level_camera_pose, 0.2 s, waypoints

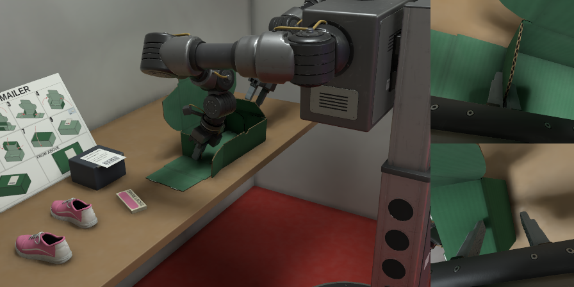R 92 631 1666, -48 85 -21, 52 47 71, 60. L -90 712 1469, -38 89 27, 58 0 82, 2. Base. Camera 730, -2 42 91, 100 5 0
R523658667452585479552547571060 L478678617462589527558500582002 B500500500

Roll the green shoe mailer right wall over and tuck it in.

R522658665452585479553547571060 L478680617465591524558500581000
